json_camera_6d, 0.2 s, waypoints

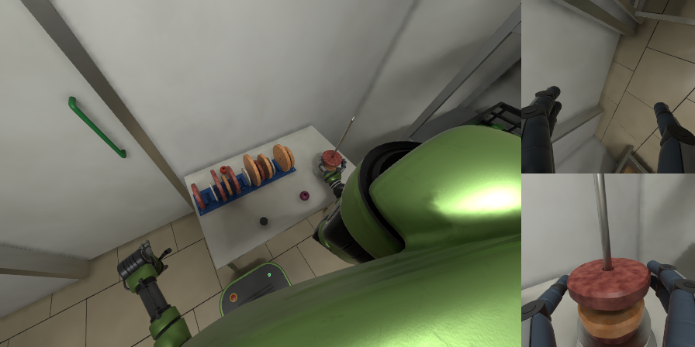R 408 -75 997, 20 -82 53, 98 16 -11, 106, tips 0 -61 146, 12 62 147, -12 62 147. L -486 381 804, -45 7 89, 54 81 21, 126, tips 0 75 145, 12 -74 147, -12 -74 147. Base. Head -29 56. Camera 921, 0 -56 -83
{"right": {"position": [0.408, -0.075, 0.997], "rotation": [-0.004, -0.542, -0.840, 0.981, 0.163, -0.110], "gripper": 0.106, "thumb": [0.000, -0.061, 0.146], "index": [0.012, 0.062, 0.147], "middle": [-0.012, 0.062, 0.147]}, "left": {"position": [-0.486, 0.381, 0.804], "rotation": [0.712, -0.576, 0.401, 0.542, 0.815, 0.207], "gripper": 0.126, "thumb": [0.000, 0.075, 0.145], "index": [0.012, -0.074, 0.147], "middle": [-0.012, -0.074, 0.147]}, "base": [0.000, 0.000, 0.000], "head": [-0.499, 0.971]}

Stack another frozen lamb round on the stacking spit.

{"right": {"position": [0.409, -0.061, 1.019], "rotation": [-0.004, -0.547, -0.837, 0.981, 0.162, -0.110], "gripper": 0.091, "thumb": [0.000, -0.043, 0.147], "index": [0.012, 0.045, 0.149], "middle": [-0.012, 0.048, 0.149]}, "left": {"position": [-0.486, 0.381, 0.803], "rotation": [0.712, -0.577, 0.400, 0.543, 0.814, 0.208], "gripper": 0.126, "thumb": [0.000, 0.075, 0.145], "index": [0.012, -0.074, 0.147], "middle": [-0.012, -0.074, 0.147]}, "base": [0.000, 0.000, 0.000], "head": [-0.487, 0.977]}
